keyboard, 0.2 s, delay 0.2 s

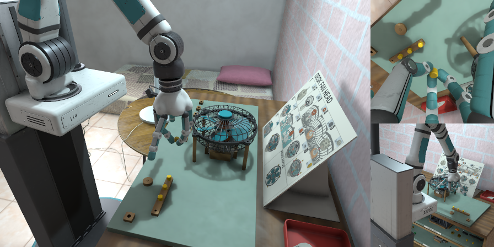R -26 414 596, 7 99 -9, 98 -8 -17, 9, tips 0 -11 145, 109 -35 133, 8 12 148, -8 10 147, -112 -37 129. Base. Camera 567, 0 52 85, 100 0 0

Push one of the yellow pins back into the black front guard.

> a19 f13 s45 i1 e12 x9
